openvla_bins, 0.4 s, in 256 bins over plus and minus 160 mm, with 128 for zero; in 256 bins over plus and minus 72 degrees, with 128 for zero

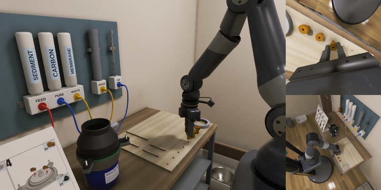R 205 163 784, 3 95 30, 13 29 -95, 24. Base. Camera 457, -4 -96 -29

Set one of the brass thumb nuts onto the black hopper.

96 92 95 128 85 116 1 128 128 128
